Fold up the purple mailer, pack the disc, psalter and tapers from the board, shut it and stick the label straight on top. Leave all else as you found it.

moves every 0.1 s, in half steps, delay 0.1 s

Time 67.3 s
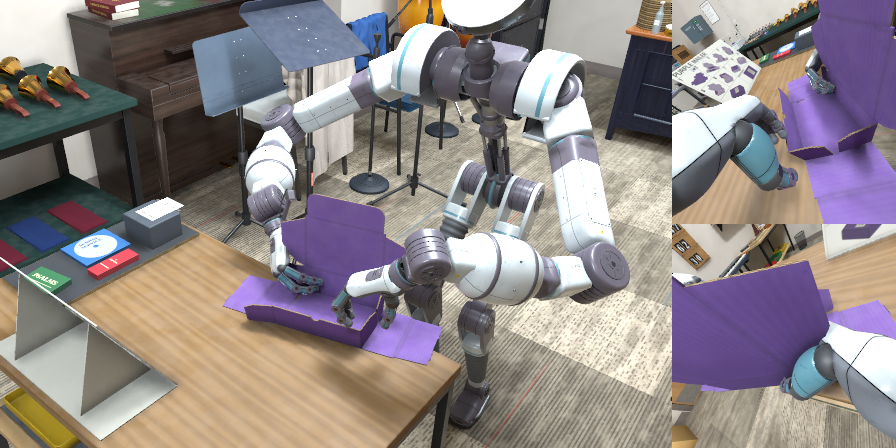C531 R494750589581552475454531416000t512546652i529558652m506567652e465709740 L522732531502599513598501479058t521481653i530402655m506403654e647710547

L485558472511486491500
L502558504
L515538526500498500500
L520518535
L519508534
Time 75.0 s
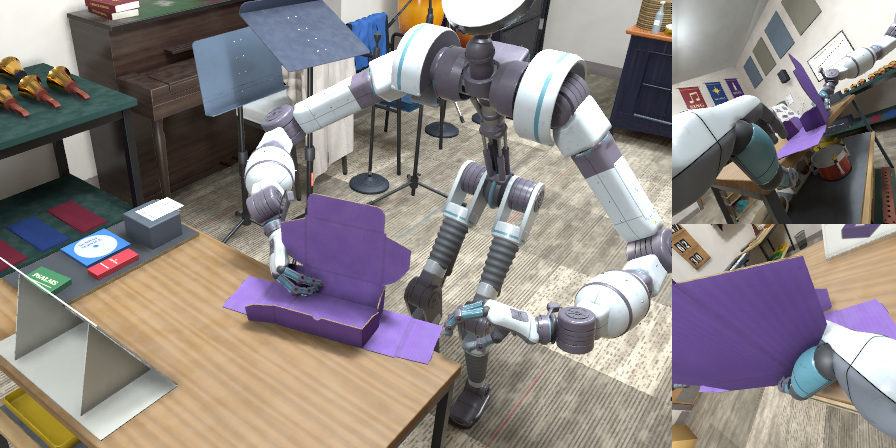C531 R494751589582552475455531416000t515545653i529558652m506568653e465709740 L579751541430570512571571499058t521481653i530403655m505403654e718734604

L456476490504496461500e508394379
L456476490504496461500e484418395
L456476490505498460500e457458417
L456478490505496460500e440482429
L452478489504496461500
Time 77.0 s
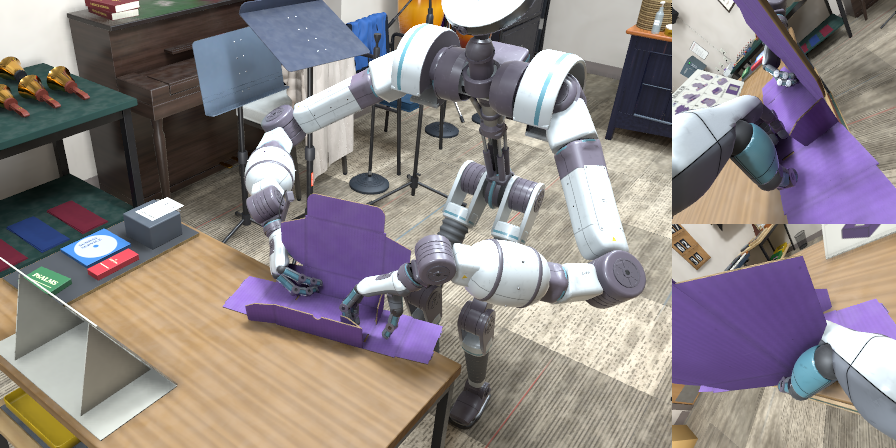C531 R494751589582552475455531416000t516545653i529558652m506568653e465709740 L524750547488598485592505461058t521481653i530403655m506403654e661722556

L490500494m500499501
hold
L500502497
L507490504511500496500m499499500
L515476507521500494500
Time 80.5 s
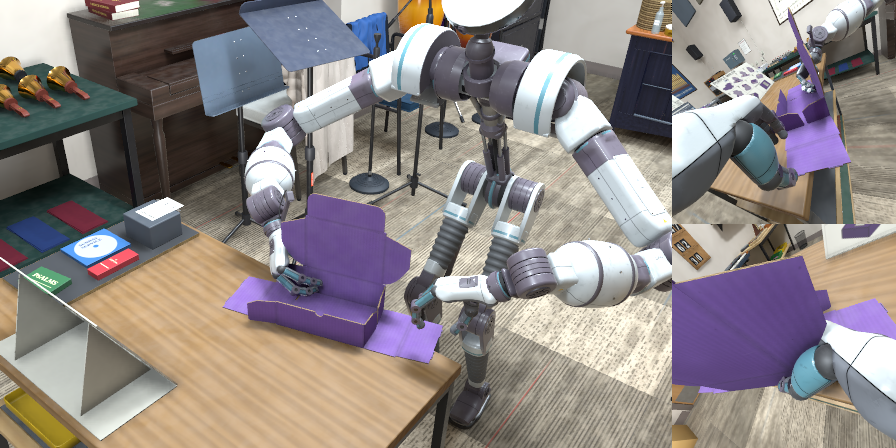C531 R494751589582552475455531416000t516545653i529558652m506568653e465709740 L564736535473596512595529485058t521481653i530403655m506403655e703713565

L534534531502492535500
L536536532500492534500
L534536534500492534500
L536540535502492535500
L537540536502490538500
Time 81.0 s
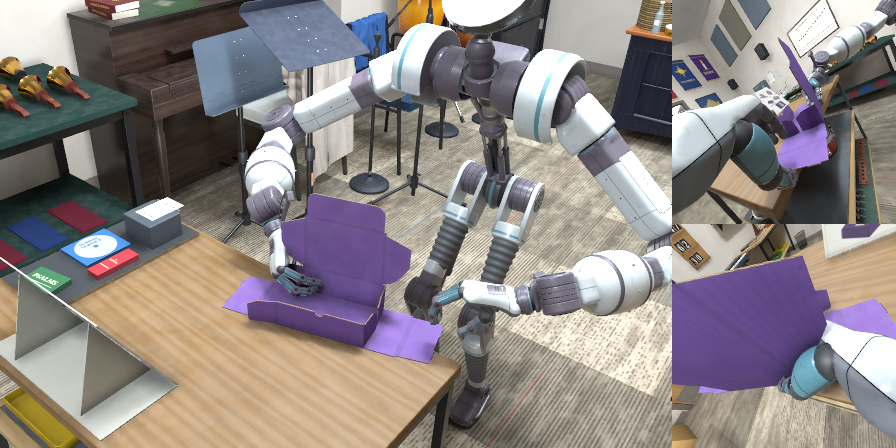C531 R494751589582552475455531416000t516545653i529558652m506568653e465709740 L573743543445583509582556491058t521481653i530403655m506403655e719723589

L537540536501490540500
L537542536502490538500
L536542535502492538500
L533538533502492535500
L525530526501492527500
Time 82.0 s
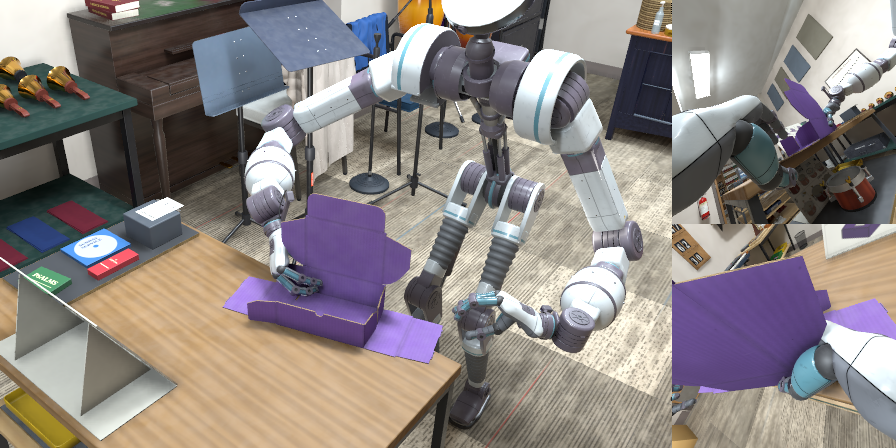C531 R494751589582552475455531416000t516545653i529558652m506568653e465709740 L586755556412547500547588499058t521481653i530403655m506403655e709751643

L492536501e492506501
L486568501e476514506
L482584503e464522512
L475578505e463520510
L463554510e468516504
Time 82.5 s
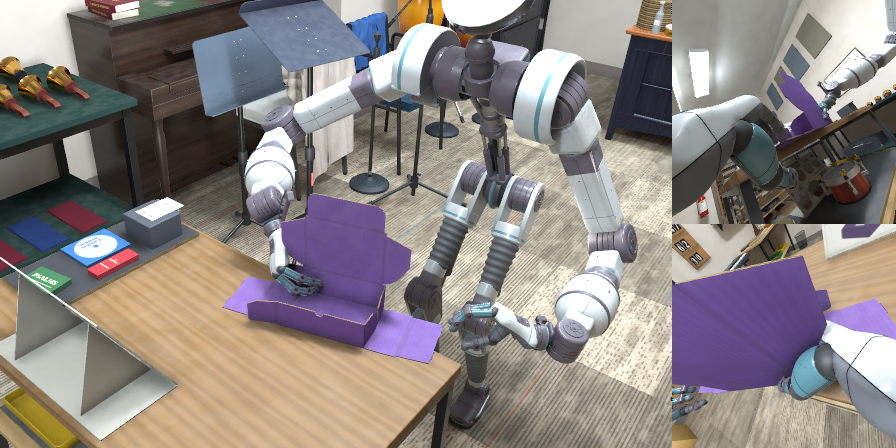C531 R494751589582552475455531416000t516545653i529558652m506568653e465709740 L584766557411547500547589500058t521481653i530403655m506403655e705754644

L453522513e475512502
L460492511e488506498
L474472507e505498494
L485448503501500493500
L489428501500500484500m500499499
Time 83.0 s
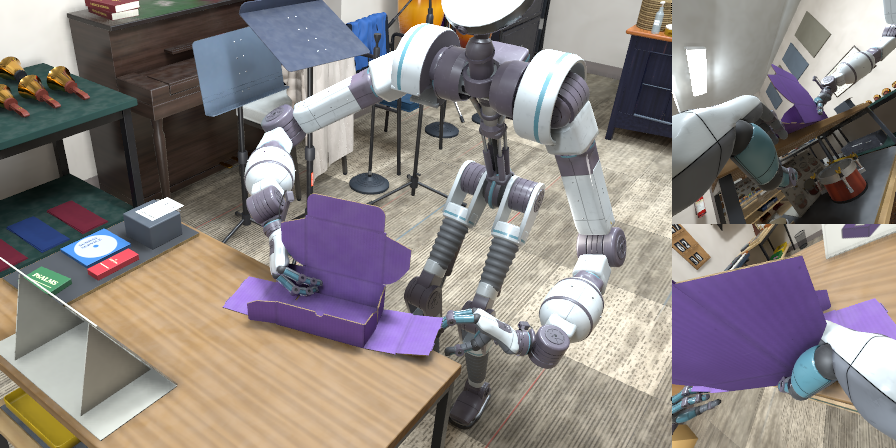C531 R494751589582552475455531416000t516545653i529558652m506568653e465709740 L575770560412547500547588500058t521481653i530403655m506403655e699756644

L484414497500502482500
L472414492499508483500e549460411
L460424477499516489500e518466382
L450436460501522493500
L441446456500528497500m500498501
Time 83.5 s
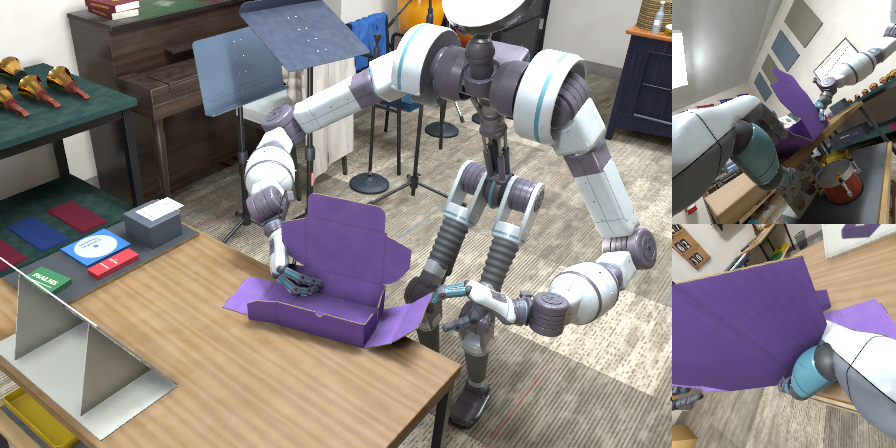C531 R494751589582552475455531416000t516545653i529558652m506568653e465709740 L568748558419559507559581495058t521481653i530403655m506403654e709747618

L434448463500532500500
L432452485502534504500
L430456506502532507500
L423468524503522505500e430506449
L420478527
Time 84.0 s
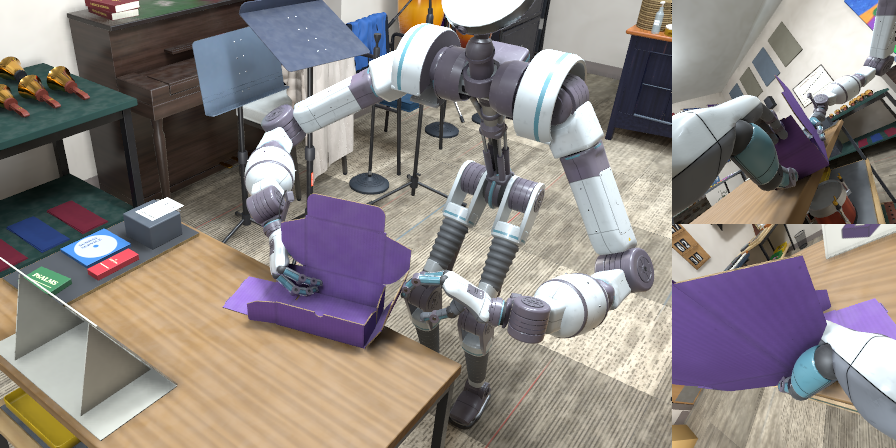C531 R494751589582552475455531416000t516545653i529558652m506568653e465709740 L553736554422557527554582481058t521481653i530403655m506402655e693746598

L433488524500502500500
L451492519i500499500
L472496508m500501500
hold
Li500498500
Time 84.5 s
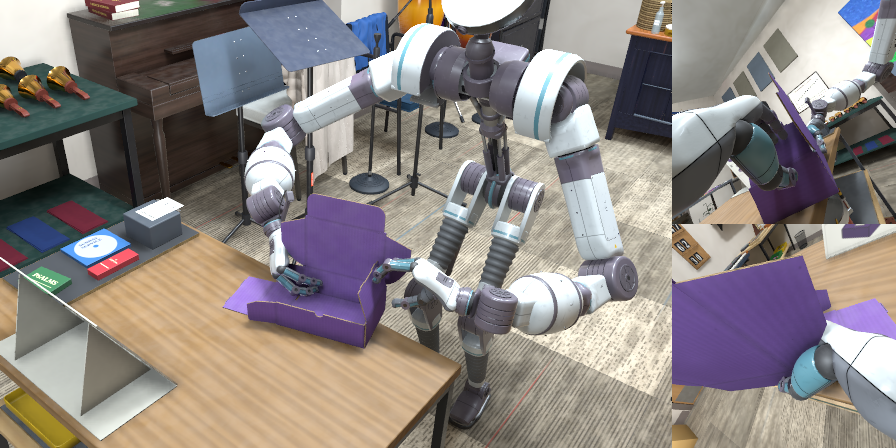C531 R494751589582552475455531416000t516545653i529558652m506568653e465709740 L538732560423556531552583479058t521481653i530404655m506402655e682748593

hold
L494504500498500499500
L481506505496500489500i500498500
L465508507491500477500
L460510508487500468500
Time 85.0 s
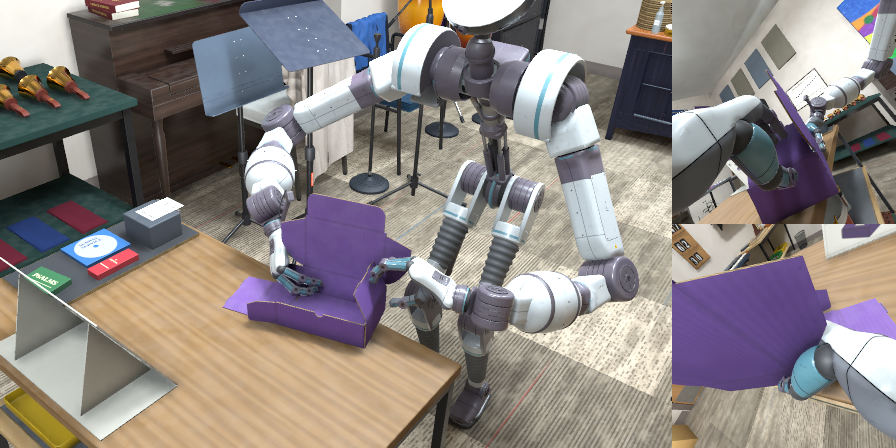C531 R494751589582552475455531416000t516545653i529558652m506568653e465709740 L536733561426560530556580477058t521481653i530403654m506403655e682747591

L461512506486500464500e494446420
L470510501485498464500e492442420
L478508498486498464500i500501500m500498500
L484510494485500464500
L484510494486500464500
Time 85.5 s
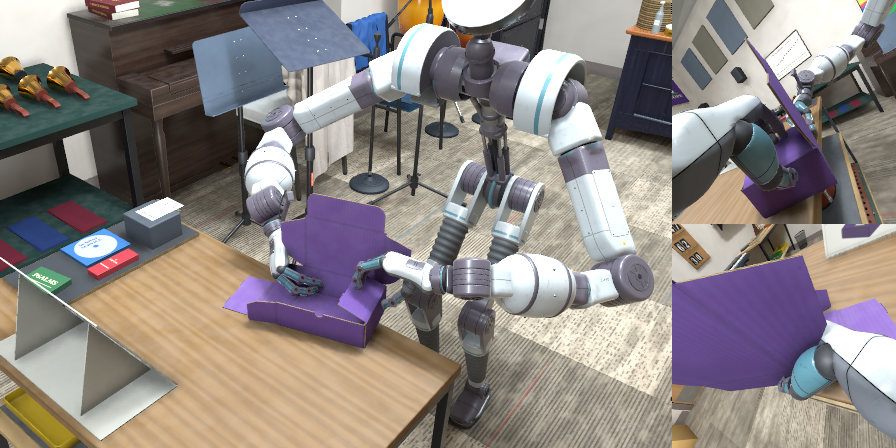C531 R494751589582552475455531416000t516545653i529558652m506568653e465709740 L529736562449583521577555469058t521481653i530402654m506403654e680734572

L484510494486500467500
L485512493488500471500
L488524490493500481500m500500501
L492536485
L494542485500500500500
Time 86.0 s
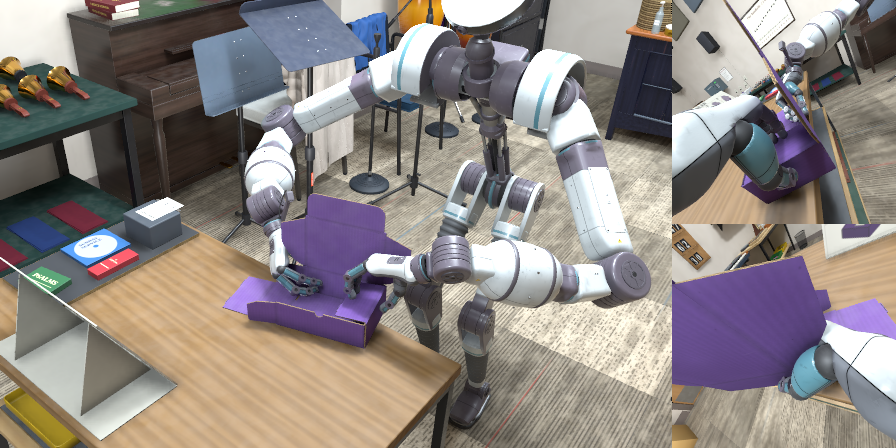C531 R494751589582552475455531416000t516545653i529558652m506568653e465709739 L527740560470594512587533464059t521481653i530403655m506402655e671726561

L494538485502500504500m500501500
L495524491m500502500
hold
hold
hold
L498504499502500504500t500497500
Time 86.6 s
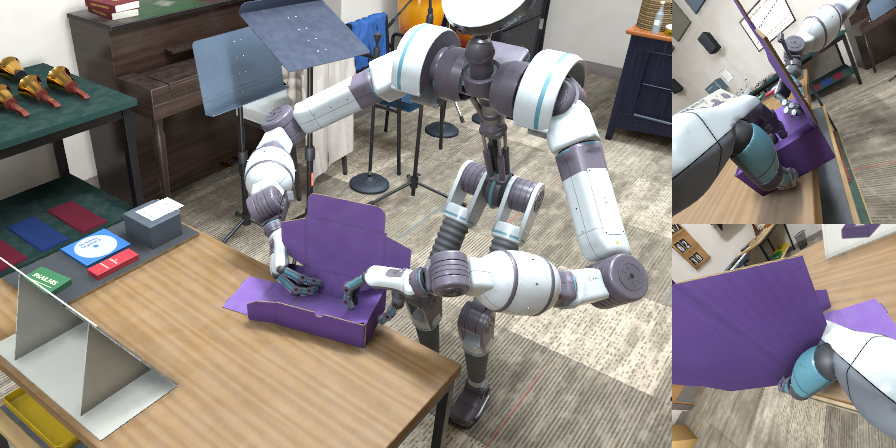C531 R494751589582552475455531416000t516545653i529558652m506568653e465709740 L526746558468594513587535464059t521481653i530403654m506402655e671728563

L496504499504500508500t500495500
L497508497500498500500
L497512497495498488500t500501500
L497512497493500481500t501496500i500504500m500503499
L497512497494500482500
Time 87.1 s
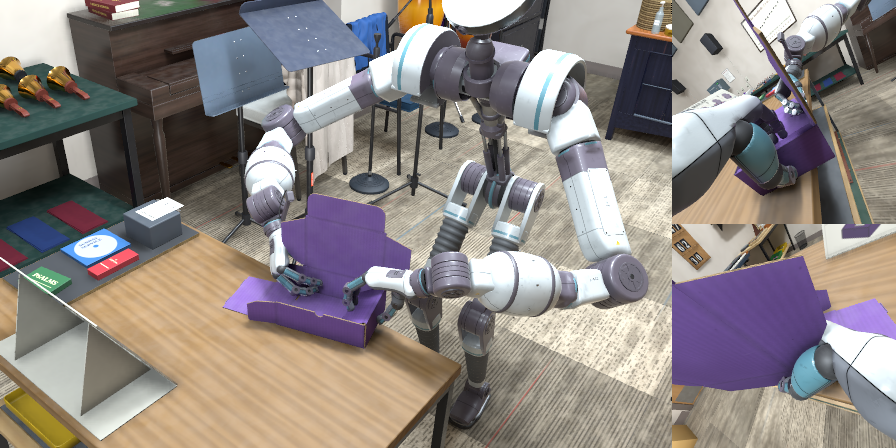C531 R494751589581552475455531416000t516545653i529558652m506568653e465709740 L526747558468594512587534465055t521478653i530403654m506402655e671728563

L500512497494500485500t501495500i500504500
L503512497494500485500t500496500i500504500m500503500
L501512496494500485500
L501510496495500488500t500497500i500504500m500503500
L503510497495500488500t500497500i500504500m500503500
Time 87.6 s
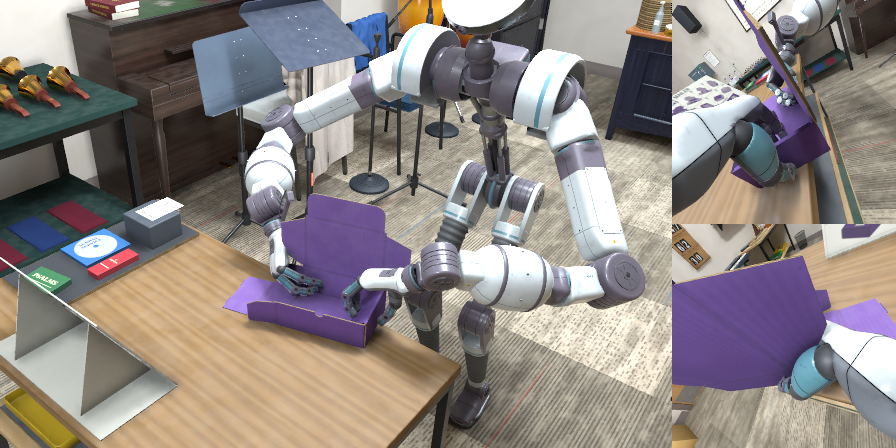C531 R494751589582552475455531416000t516545653i529558652m506568653e465709740 L527749558482598507591520463046t522473653i530407655m506406654e666725560

L503508497495500491500t500497500m500503500
L500506497t500497499i500504499m500503500
L498504499501500498500t500497499m500503500
L498504496i500504500m500503500
Lt500498500i500503500
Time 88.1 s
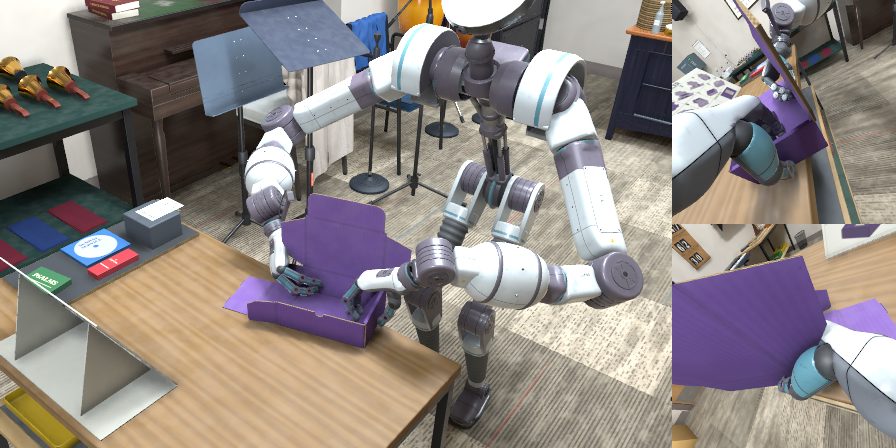C531 R494751589582552475455531416000t516545653i529558652m506568653e465709740 L527750558488599505592513463038t522468652i530411654m506410654e665724558

hold
R498502499500500500500 Lt500498500i500503500m500502500
Lt500497500i500504500m500503500
Lt500496499i500505499
Lt500495499i500505499m500503499
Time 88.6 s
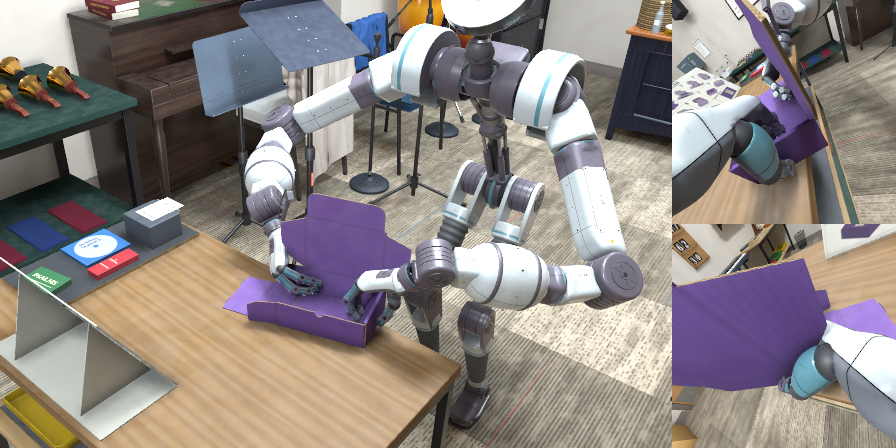C531 R494751589581552475455531416000t515545653i529559652m506568653e465709740 L527751557488599505592513463033t522466652i530413655m506413654e665724558

Lt500494499i500506499m500504499
Lt500493499
Lt500492499i500506499
R501510498 Lt500491498i500506499m500503500
R501516498 Lt500490498i500506499m500503500
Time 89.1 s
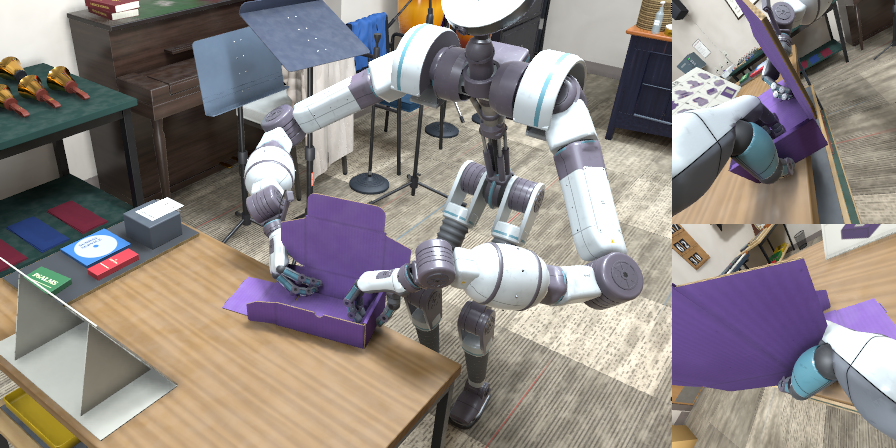C531 R494751589581552475454531416000t515545653i529559652m506568653e465709740 L528751557488599505592513463027t522464652i530417654m506416654e665724558

R500520500 Lt501489497i500507498m500504499
Lt501487497
Lt502486496i500507498m500503499
hold
R503518500 Lt502485496i499507498m500503499
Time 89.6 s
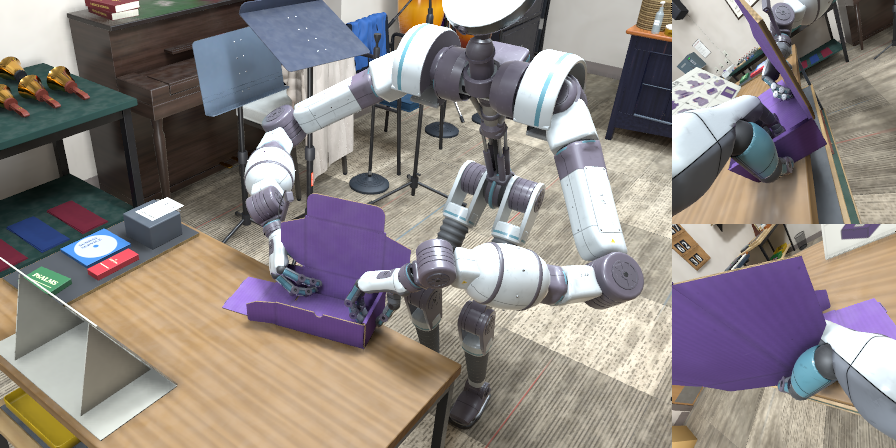C531 R494751589581552475454530416000t516545653i529558652m506568653e465709740 L528751557488599505592513463022t521462652i530420653m506419653e665724558

Lt502484495i499508498m500504499
L496502502500500497500t503483495i500509498
L499506502498500493500t503482495i500509498
L504504501498500493500t503481495i500510498m500504499
L510502498t503480494i500511497m500505499
L510500498500500497500t503480494i500512497
Lt503481493i500513496m500507498
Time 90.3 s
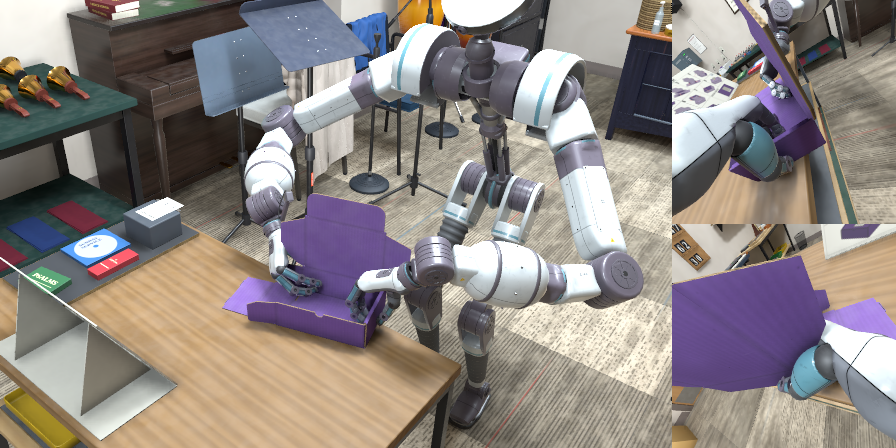C531 R494751589582552475455531416000t516545653i529558652m506568653e465709740 L529751557491600504592510463020t522459652i530420654m506419654e665723557

Lt503480493i499515496
L501502496500500497500
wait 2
L502500494
L502498494
L501496496
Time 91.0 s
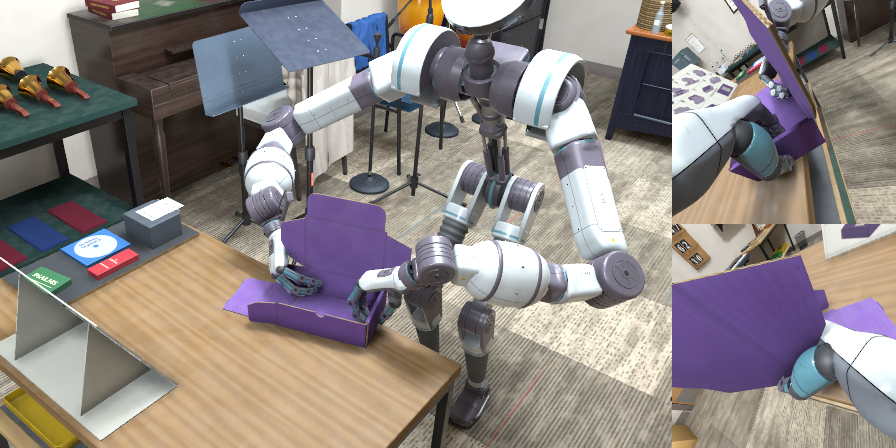C531 R494751589582552475455531416000t516545653i529558652m506568653e465709739 L529750558491600504592509462019t522458652i529419654m506419654e665723557

Lt503480493i500516495m501508497
L500498494
hold
hold
hold
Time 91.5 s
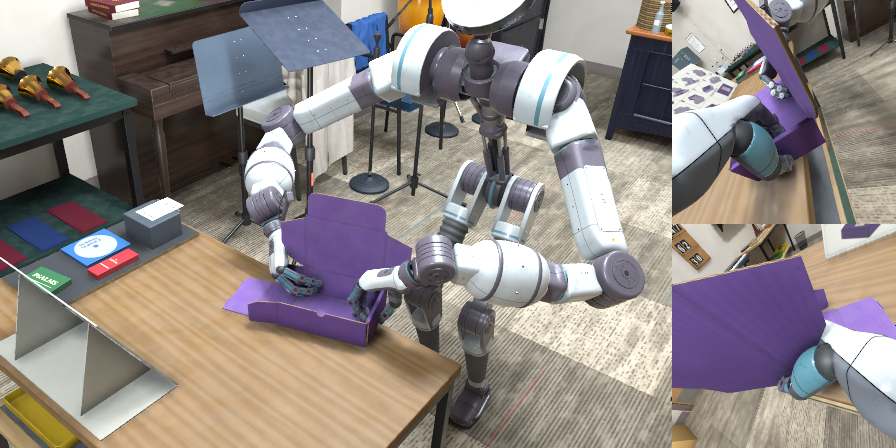C531 R494751589582552475455530416000t516545653i529558652m506568653e465709740 L530750558492600504592509463019t522458652i530419654m506419654e665723557

hold
L501496496
hold
L500496494
hold
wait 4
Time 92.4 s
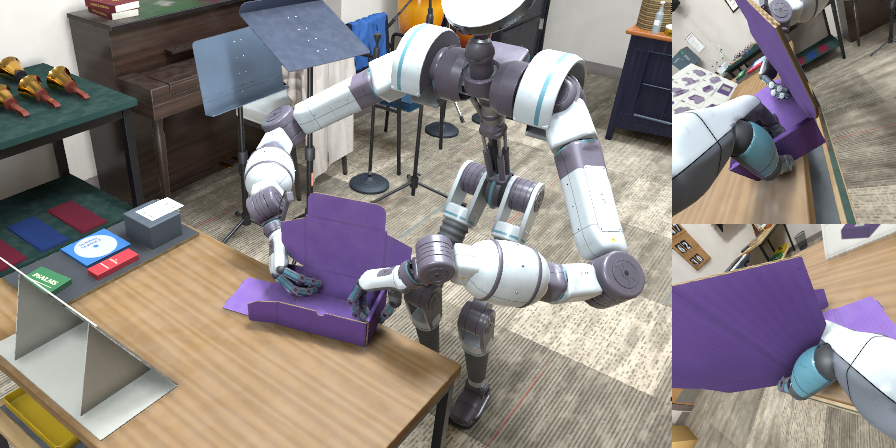C531 R494751589582552475455530416000t516545653i529558652m506568653e465709740 L530750558492600504592509463018t522458652i530419654m506420654e665723557

hold
hold
L501494496
hold
L500494494
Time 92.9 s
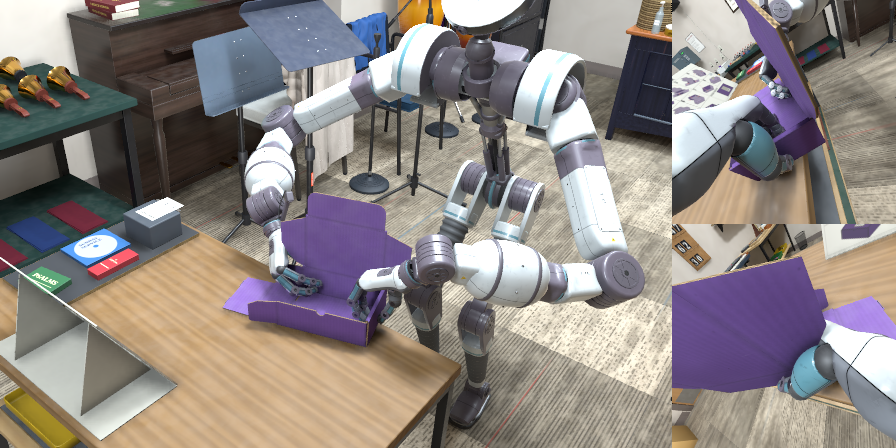C531 R494751589582552475455530416000t516545653i529558652m506568653e465709740 L530750558492600504592509463018t522458652i530420654m506420654e665723557

Lt502479492i500516495m500508498
hold
hold
hold
Lt503478492i499515495m500507498
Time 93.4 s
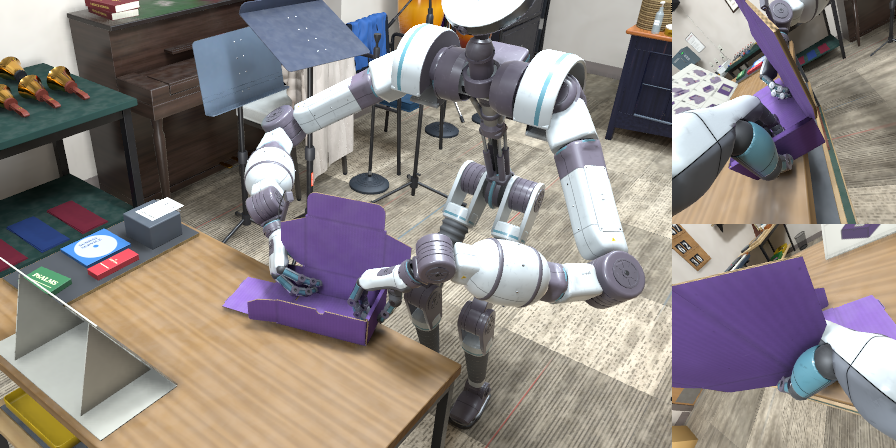C531 R494751589582552475455530416000t516545653i529558652m506568653e465710740 L530749557492600504592509463014t522457652i530422654m506422653e665722557

hold
hold
hold
hold
hold
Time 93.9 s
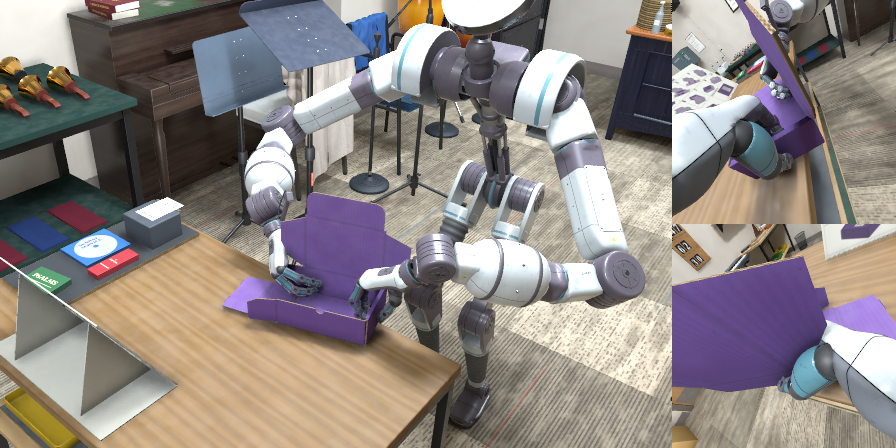C531 R494751589582552475455530416000t516545653i529558652m506568653e465710740 L530749557492600503592509463011t522455652i529424653m506424653e665722557

L498496499
Lt503478492i500514496m500506499
L498496499
hold
Lt504477491i500515495m500507498
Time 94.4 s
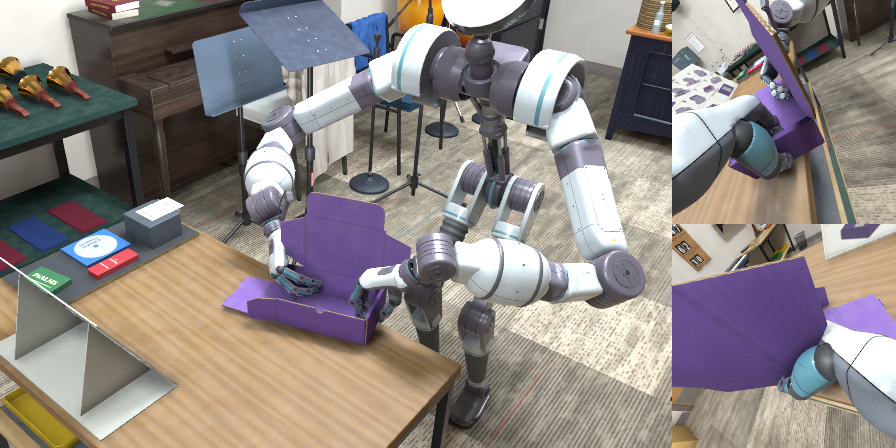C531 R494751589582552474455530416000t516545653i529558652m506568653e465710740 L530749557492600503592509463010t522455652i530425654m506425653e665722557

hold
hold
Lt504476491
hold
Lt503477491
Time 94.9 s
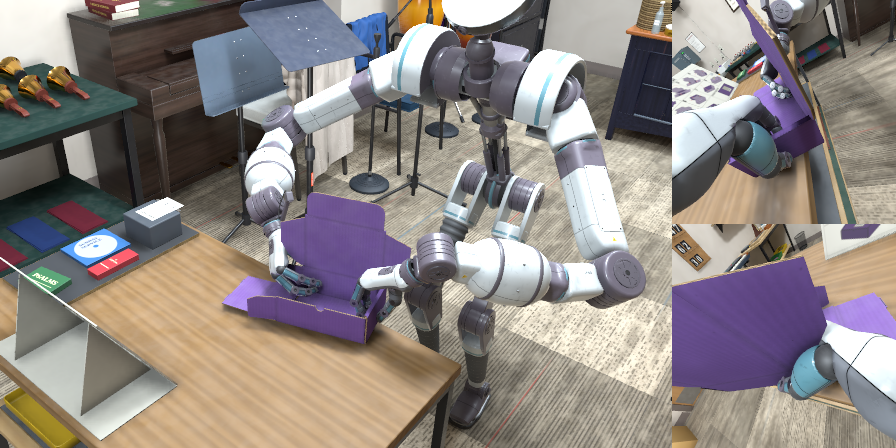C531 R494751589582552474454530416000t516545653i529558652m506568653e465709740 L530749557492600503592509463004t522453651i530429653m506428653e665722557

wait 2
L497504500
L497510500
L497514500
L496516502
L496518502
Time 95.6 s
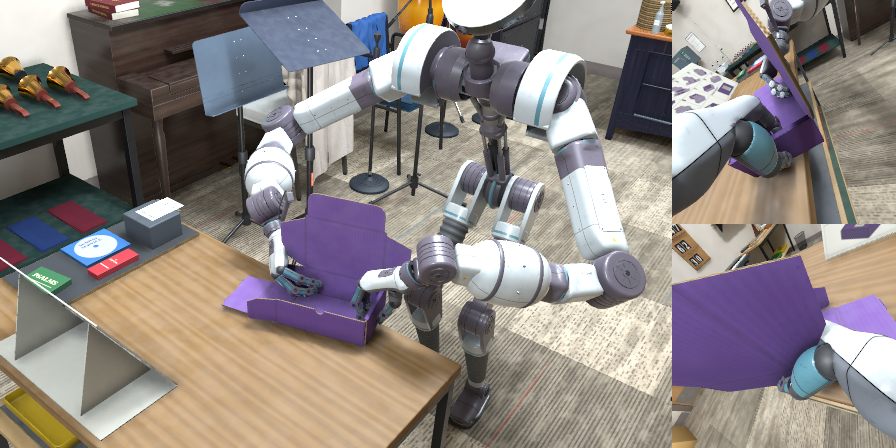C531 R494751589581552475454530416000t516545653i529558652m506568653e465709740 L530750557492600503592509463004t522453651i530429653m506428653e665722557

L497518503
L497518503
hold
hold
hold
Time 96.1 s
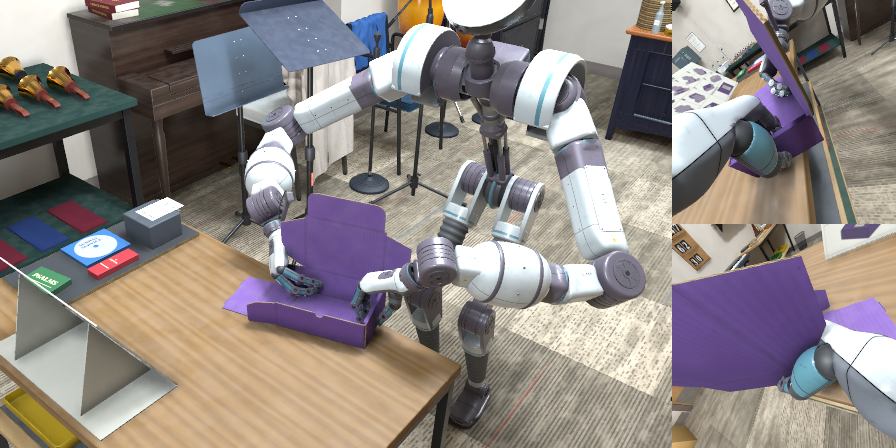C531 R494751589581552475454530416000t516545653i529558652m506568653e465710739 L530751557492600503592509463004t522452651i530429653m506428653e665723557

L496522505
L496526505
L496530505t503479492i499513495m501506497
L496534505
L496536505
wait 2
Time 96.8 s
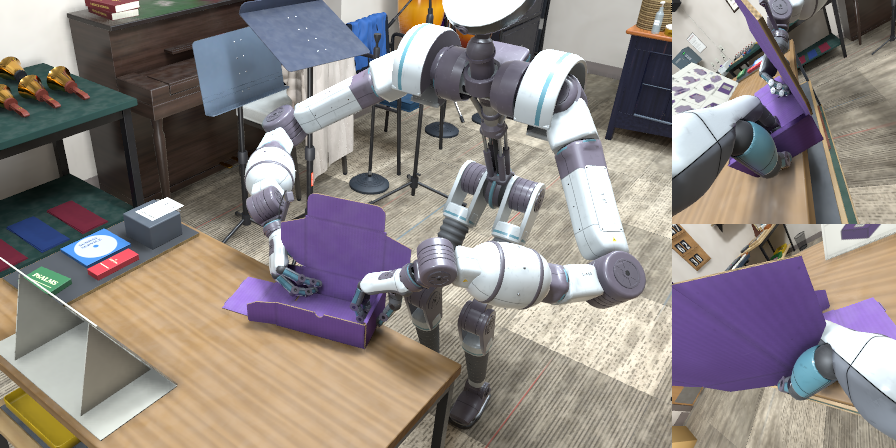C531 R494751589581552475454530416000t516545653i529559652m506568653e465710739 L530751557491600503592509463003t521452651i530429653m506428653e665723558

hold
R502508501t504514496i500494498m500497499 L497532503
R502500501t500501500i500499500m500499500
R501500498t500499500i500500499m500500499
Rt501499500i500500499m500500499
Rt501499500i500501500m500501500
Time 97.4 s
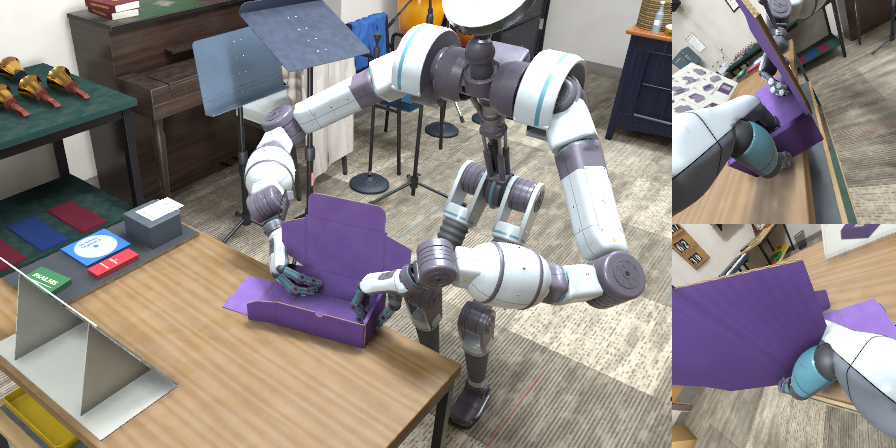C531 R494751589581552475454531416001t515544653i529560653m506569654e465709740 L530752557491600503592509463003t521452651i530429653m506429652e665723558

Ri500501500m500501500
Rt502496500i500505500m500505500
R493500499t504492499i500516500m500510500
R461496509t505489499i500519501m500512501
R425490521t504489500i501518502m500512501
R399486530t502491501i501514502m500511501
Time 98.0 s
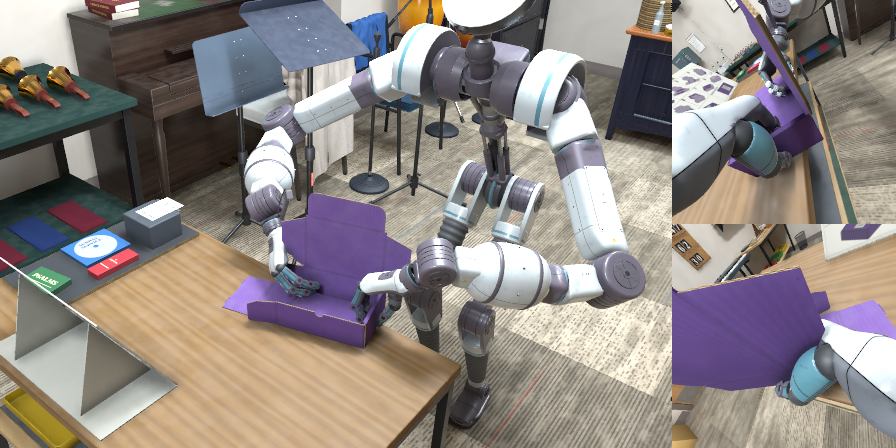C531 R492750590581552475455530416021t519536653i529574653m506579654e465709740 L530752557491600503592509463003t521452651i530429653m506428652e665723558

R391486534t501491500i501512501m500511500
R388484534t500490500i500511500m500511500e488474514
R392484535500498500500t500491500i500509500m500509500e490474512
R420488543496492507500m500505500
R455492551490484515500i500503500m500501500
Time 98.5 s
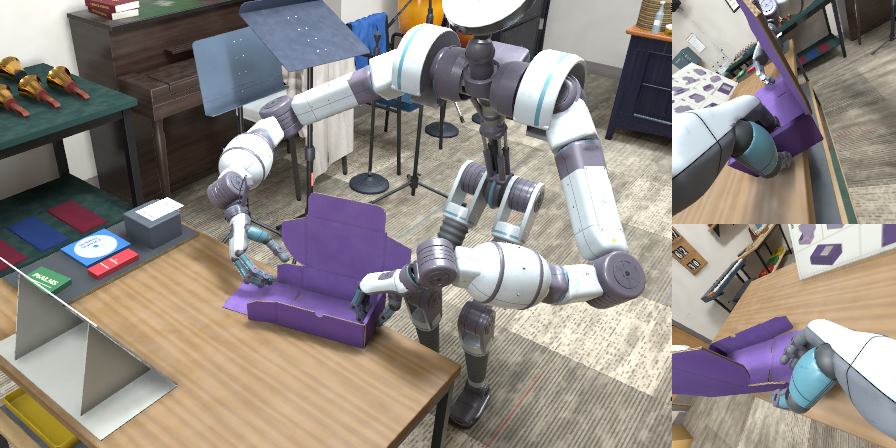C531 R465745599582552475455530416054t521521653i530594654m506597655e462702745 L530752557491600503592509463003t521452651i530429653m506428652e665723558

R494498557486478520500
R518498557484474523500 L497530503
R529500556485472524500 L497520503
R533502554485472524500 L497510503501502498500
R533502554484474523500 L494506498501508498500
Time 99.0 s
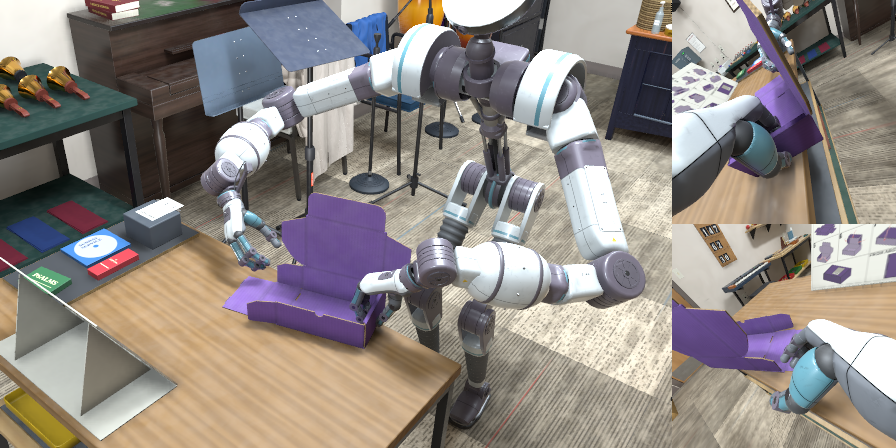C531 R463744614575564483468512406059t521519653i530597655m506598655e464698756 L530752557491600503592509463004t522452651i530429653m506428652e665723558

R533500557484474523500e509470549 L492504494501514498500
R534500559484472523500e507464548 L489502485498524499500
R535498558484472523500 L487504478498534499500
R535500558484472523500 L484504476501538498500
R533500557485472524500 L484502476501538498500
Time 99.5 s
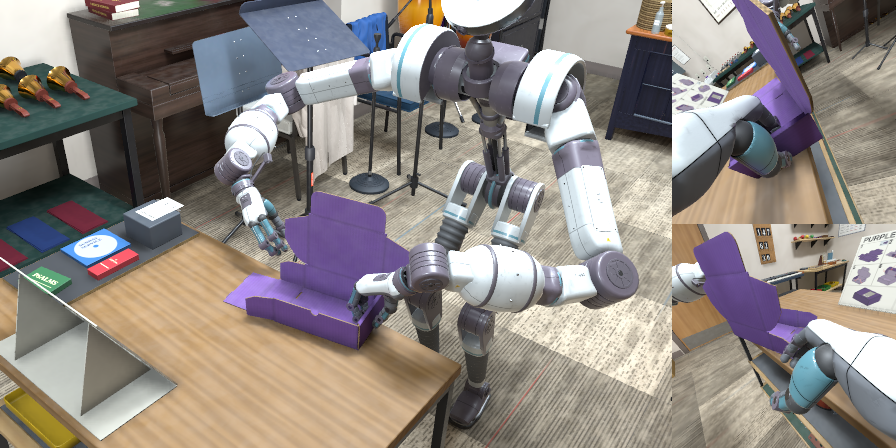C531 R471744629562578489491493401059t521518653i530597655m506598655e466690769 L528751554492600504585509448004t522452651i530428653m506428653e659721555

R533502554486472523500 L485502477501538498500
R533504548485472521500 L485502477500538500500
R527506530484474523500 L485502477500536500500
R521510512484474523500 L485502480500532497500
R517512501484472523500 L489506485500524497500
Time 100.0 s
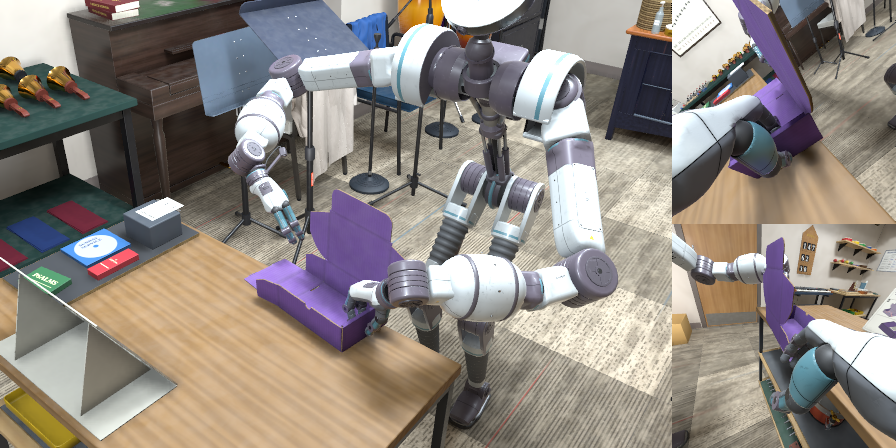C531 R479745642546588490519479404059t521518653i530597655m506598655e469680779 L524751548494600507562509422004t522452651i530428653m506428653e645717552

R514514496485472524500 L493512489498514499500
R515514494485474524500e501516493 L498520496498506499500
R517512496484474523500e501512496 L501528498
R517514496484474523500 L501528498t501480492
R514516496486474522500 L501528498
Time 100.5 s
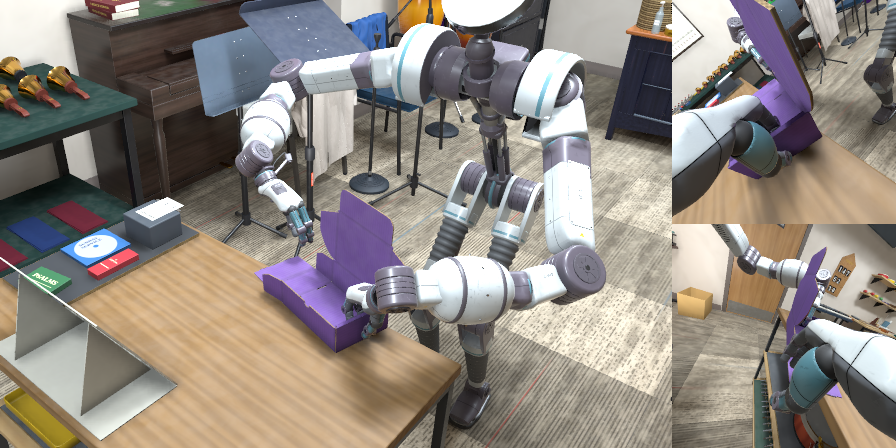C531 R483748642527595484549472417059t521518653i530597655m506598655e469684778 L522752546495600507552509415003t522452651i530428653m506429652e638715551

R509512495490480518500
R505508494493486512500
hold
R500502497499498502500
hold
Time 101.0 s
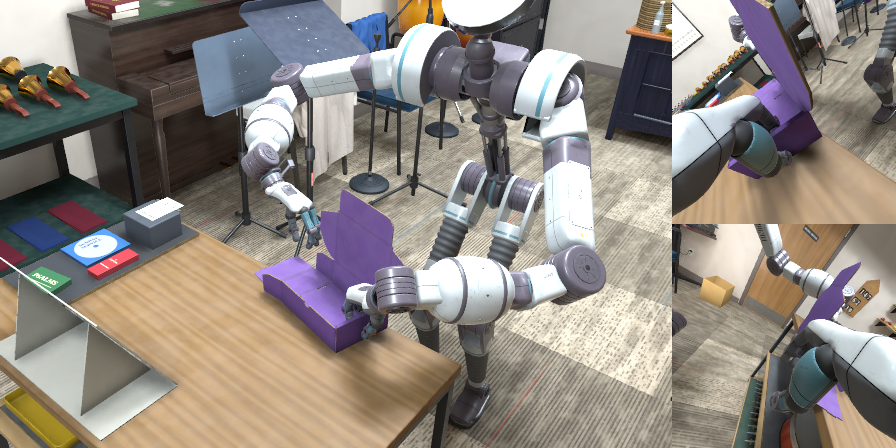C531 R485751641518596480563473427059t521518653i530597655m506598655e470687777 L522752546495600507552509415003t522451651i530427653m506428652e638715551

hold
R528504479500508500500
R556504461498514499500
R564504442500512497500
R546502429500508500500
